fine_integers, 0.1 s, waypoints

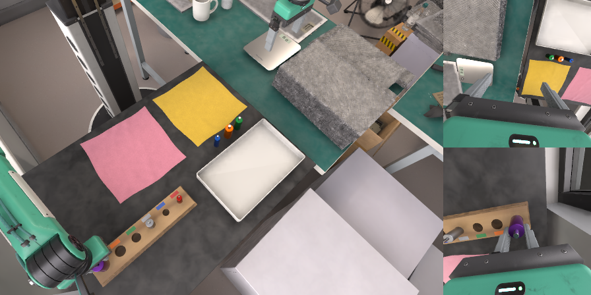R 593 -422 67, 1 1 -100, 0 -100 -1, 30. L 485 327 290, 0 0 -100, 0 -100 0, 110. Base. Camera 775 -247 819, -25 34 -90, 68 73 9
59333,-42184,6675,-31359,-32,-107,3011,48457,32682,28980,31405,0,-32,11000,0,0,0

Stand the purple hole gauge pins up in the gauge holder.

59325,-42176,5624,-31427,99,-135,23,48458,32734,28965,31406,0,-16,11000,-8,41,-3
